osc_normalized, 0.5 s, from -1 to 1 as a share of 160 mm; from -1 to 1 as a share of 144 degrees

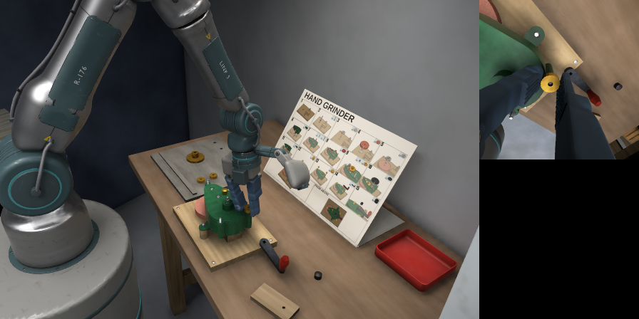R 428 -214 112, 2 -14 -99, 13 -98 15, 23. Base. Camera -213 -674 759, 66 52 -54, 62 -78 1

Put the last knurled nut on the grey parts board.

[0.030, 0.008, 0.000, 0.001, 0.000, 0.182, 0.77, 0.000, 0.000, 0.000]
